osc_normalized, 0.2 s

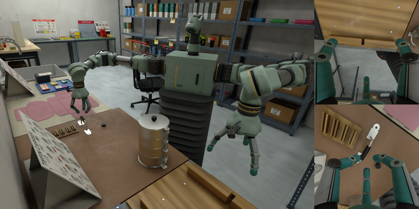R 323 -570 971, 0 0 -100, -85 53 0, 35, tips 0 -26 146, 22 13 146, -22 13 146. L 572 255 1110, 0 0 -100, 9 -100 0, 142, tips 0 81 147, 70 -40 146, -70 -41 146. Base. Camera 1106 162 1499, -85 -29 -43, -34 94 4

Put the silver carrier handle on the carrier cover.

[0.000, -0.001, -0.042, 0.000, 0.000, 0.000, 0.50, 0.000, 0.000, 0.000, 0.000, 0.000, 0.000, 0.000, 0.000, 0.000, 0.000, 0.000, 0.000, 0.000, 0.000, 0.000, -0.99, 0.000, 0.000, 0.000, 0.000, 0.000, 0.000, 0.000, 0.000, 0.000, 0.000, 0.000, 0.000]
